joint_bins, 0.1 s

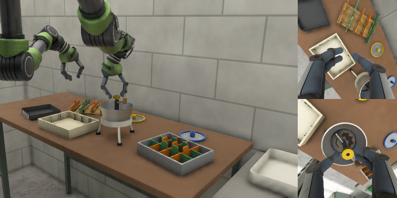R joints -46 43 46 29 -99 72, 480 245 205, 14 -7 -99, 90 -40 15, 37, tips 0 -27 146, 12 26 147, -12 27 146. L joints 54 -10 121 43 -78 103, 390 505 254, 28 26 -92, 92 -35 18, 22, tips 0 20 145, 12 -19 146, -12 -19 146. Torso joints 834. Base. Camera -127 -809 497, 58 77 -25, 80 -59 3

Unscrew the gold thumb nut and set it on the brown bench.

128 122 139 125 147 167 74 128 128 128 128 128 128 128 128 128 128 128 128 128 128 128 43 128 128 128 128 128 128 128 128 128 128 128 128 128
